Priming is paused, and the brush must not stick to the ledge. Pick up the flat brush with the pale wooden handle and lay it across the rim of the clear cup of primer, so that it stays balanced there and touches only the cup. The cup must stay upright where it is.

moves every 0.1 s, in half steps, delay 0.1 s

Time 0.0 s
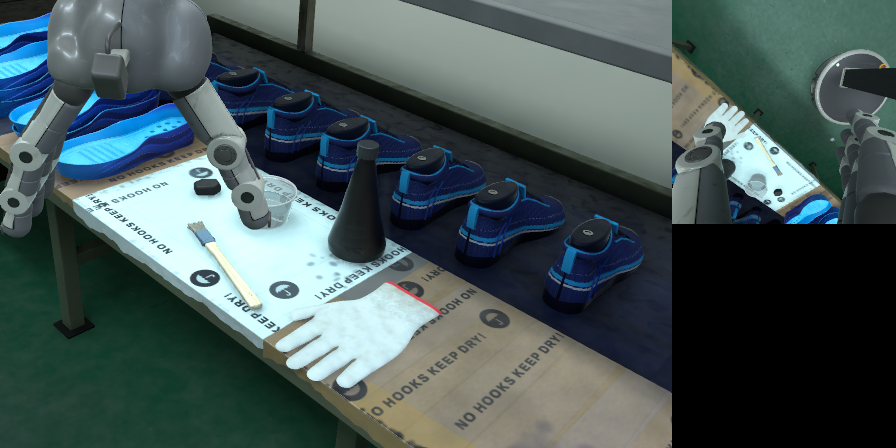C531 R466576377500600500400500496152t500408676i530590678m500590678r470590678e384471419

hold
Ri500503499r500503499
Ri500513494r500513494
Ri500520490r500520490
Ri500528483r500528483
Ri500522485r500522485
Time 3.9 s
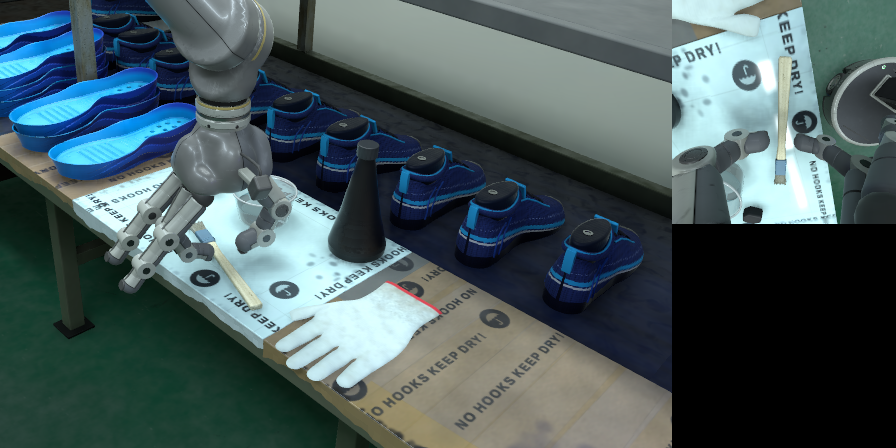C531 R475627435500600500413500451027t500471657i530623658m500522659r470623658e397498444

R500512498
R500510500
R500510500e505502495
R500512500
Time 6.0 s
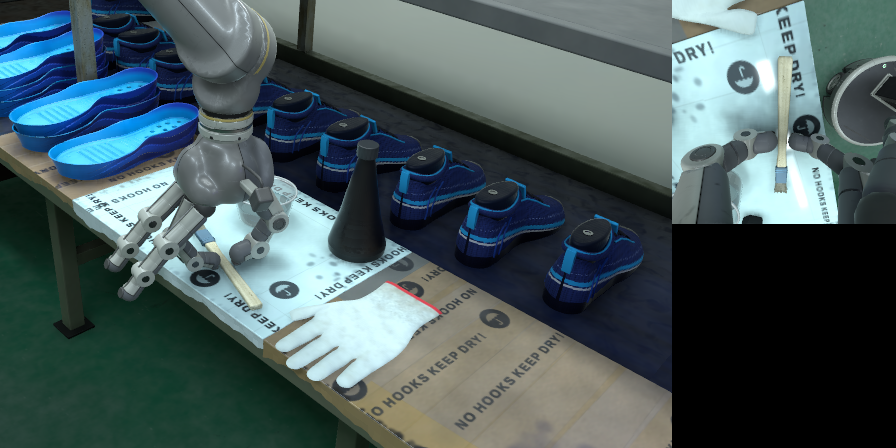C531 R475630435499600500413499451011t500480658i530625656m500515660r470625656e399499444

Rt500504500m500495500
Rt500500499i500499501m500498499r500499501
Rt500502497i500495504m500494496r500495504
R500500502t500504496i500493506m500491494r500493506
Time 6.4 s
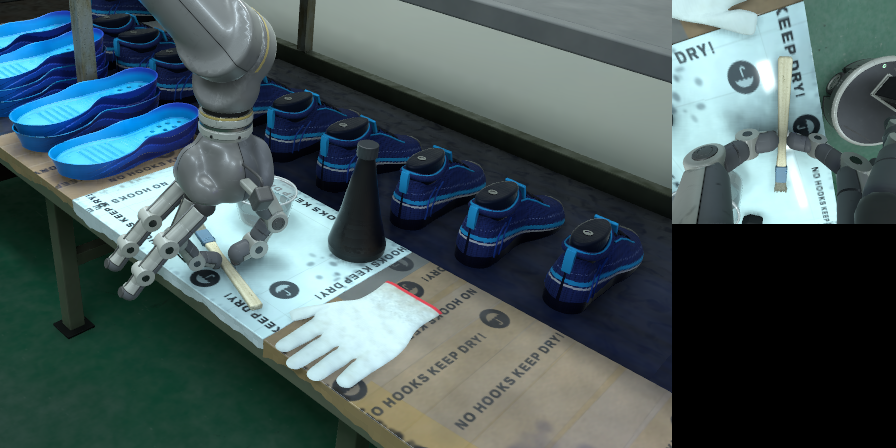C531 R475630435499600500413500451009t500481659i530624657m500513661r470624657e398499444

R500490502t500505497i500492506m500492495r500492506
R500480502t500507497i500492506m500491496r500492506
R501470508i500492506r500492506
R502462516i500492505r500492505
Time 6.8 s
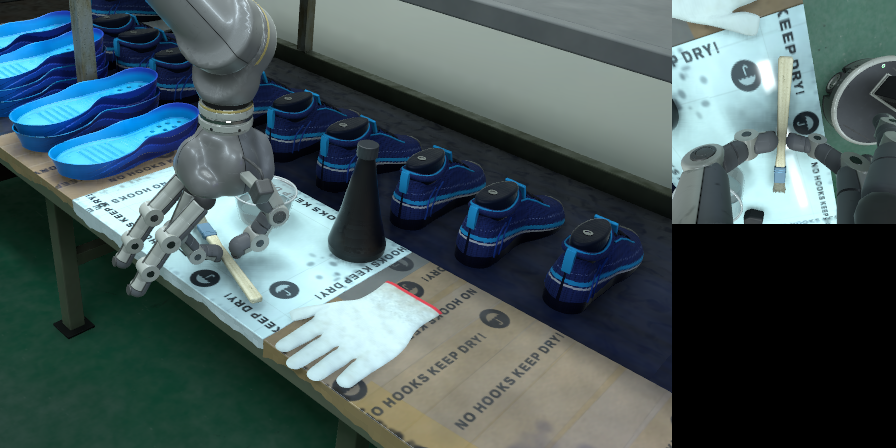C531 R475627435499600500413500451008t500481658i530615664m500513660r470615664e398498444

R505454533t500506497i500492505m500491495r500492505
R507450550i500492505r500492505
R511458562i500492505r500492505
R514468567500500500500i500492504r500492504
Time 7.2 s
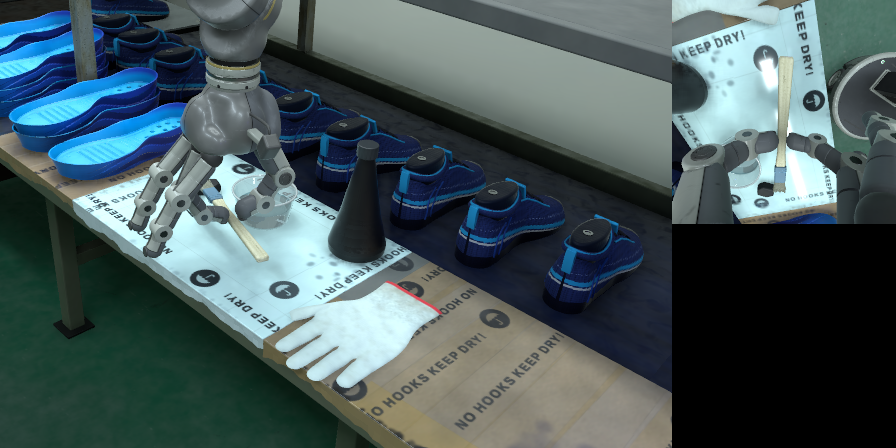C531 R477617444500600500413500452008t500481658i530606670m500513660r470605670e394495446

R518480571i500492504r500492504
R522490570i500493504r500493504
R524500558
R524508542500500498500
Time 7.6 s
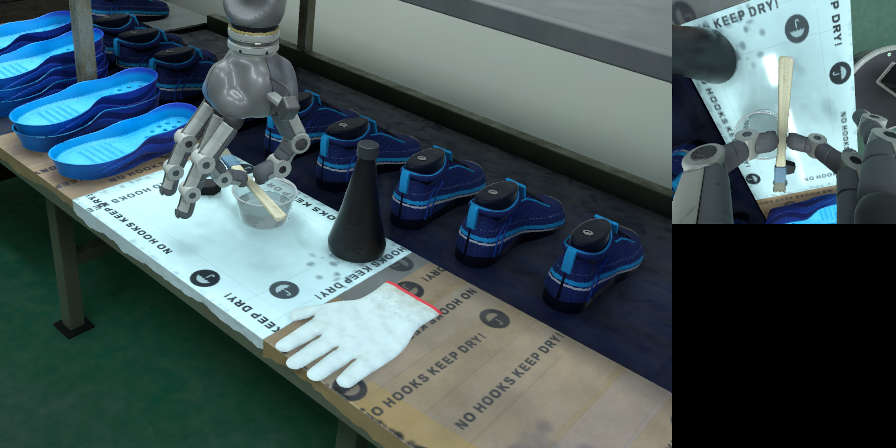C531 R481613459499600500413499451008t500481658i530597675m500513660r470597675e393499451

R522512528
R520512517
R511510508
hold
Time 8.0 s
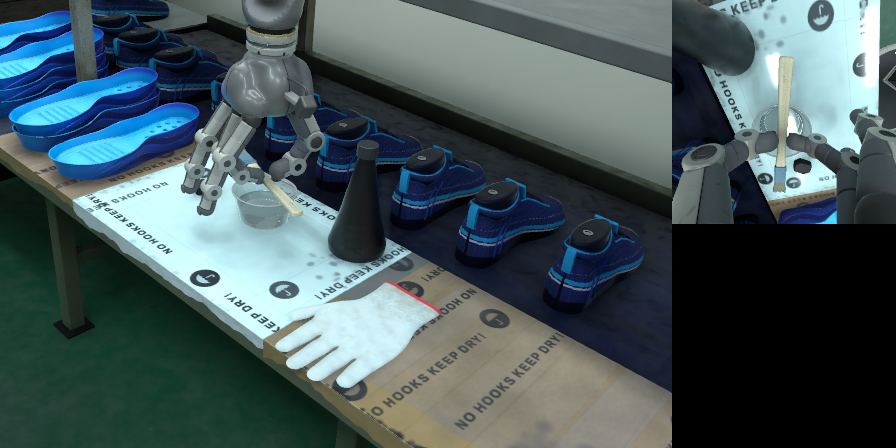C531 R486615465500600500413500451008t500481658i530595677m500513660r470595677e396506453

hold
R500498500
R500500500
R500504500
R500508498502498500500
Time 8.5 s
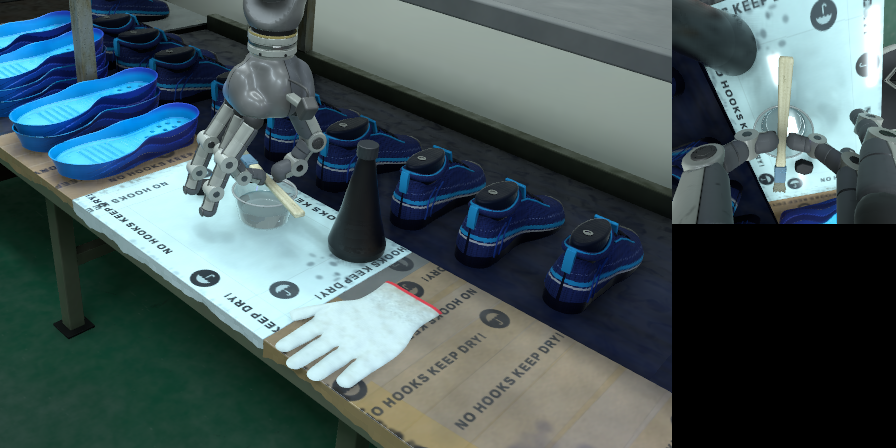C531 R486616465500600500413500451008t500481658i530595677m500513660r470595677e396506453

R500512498
R500512500
hold
hold
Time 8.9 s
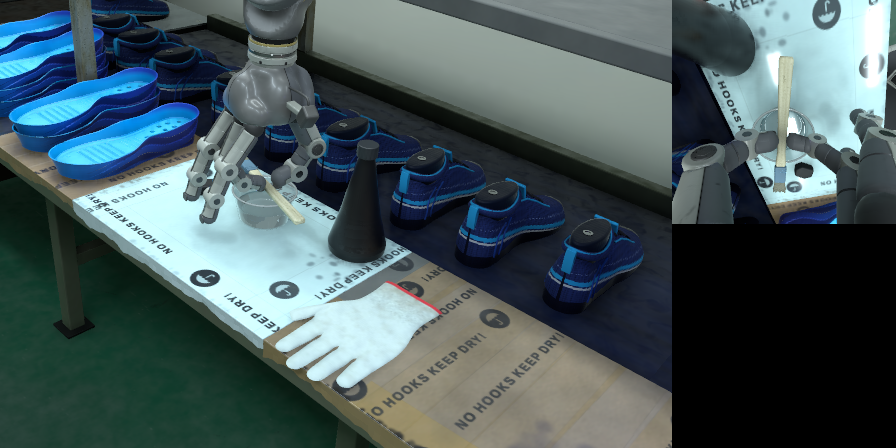C531 R486618465500600501413500451008t500481658i530595677m500513660r470595677e397507453

R500500500
hold
Rt500505497m500492495
Rt500502499m500496498
